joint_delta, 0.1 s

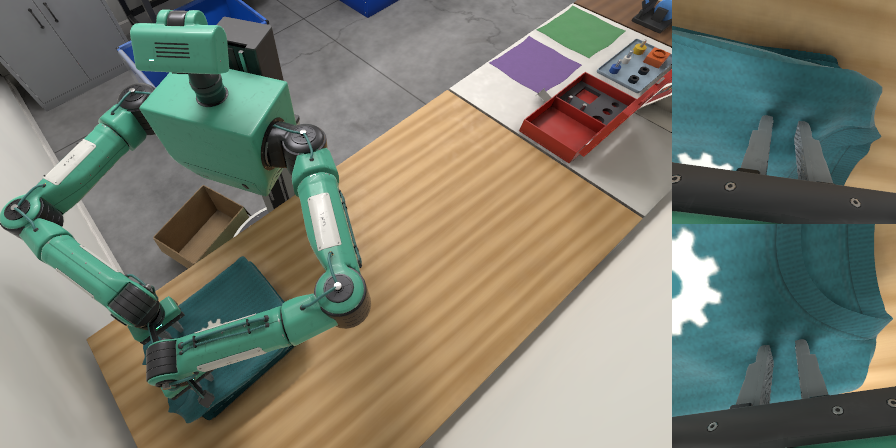R joints 88 11 -92 90 -92 88 18, 560 55 903, 1 0 -100, 88 -47 1, 22. L joints 94 38 -99 92 93 -83 -65, 635 193 904, 0 0 -100, 87 -49 0, 22. Torso joints 579. Base. Camera 647 615 1900, -45 -24 -86, -37 93 -7

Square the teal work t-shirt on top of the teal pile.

R496499497498497497499500 L493499499497495505499500 B500500500
